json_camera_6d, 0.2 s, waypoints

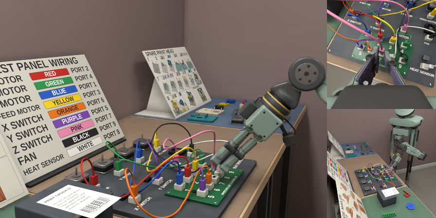R 131 109 789, -63 73 27, 16 -22 96, 13. Base. Camera 1199, 0 -98 -22
{"arm": {"position": [0.131, 0.109, 0.789], "rotation": [-0.760, -0.650, -0.026, 0.156, -0.221, 0.963], "gripper": 0.013}, "base": [0.000, 0.000, 0.000]}

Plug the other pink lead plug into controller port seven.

{"arm": {"position": [0.132, 0.117, 0.791], "rotation": [-0.759, -0.651, -0.015, 0.162, -0.212, 0.964], "gripper": 0.007}, "base": [0.000, 0.000, 0.000]}
